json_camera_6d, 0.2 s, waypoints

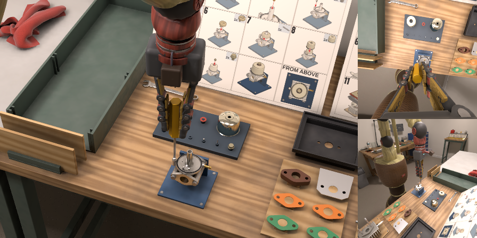R -7 4 1081, -1 70 72, 99 13 -11, 21. Base. Camera 947, 2 -70 -71
{"arm": {"position": [-0.007, 0.004, 1.081], "rotation": [0.168, -0.704, 0.690, 0.986, 0.129, -0.108], "gripper": 0.021}, "base": [0.000, 0.000, 0.000]}

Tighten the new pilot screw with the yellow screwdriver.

{"arm": {"position": [-0.006, 0.003, 1.078], "rotation": [0.004, -0.716, 0.698, 1.000, 0.013, 0.007], "gripper": 0.012}, "base": [0.000, 0.000, 0.000]}
